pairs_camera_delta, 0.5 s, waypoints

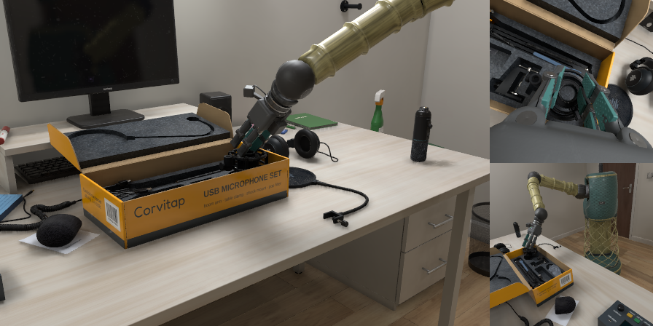R 4 -49 1269, -47 58 66, 69 -23 69, 34. Camera 496, 0 -95 -32

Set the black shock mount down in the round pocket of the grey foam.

position x=+3 y=+28 z=+6 grip=-34
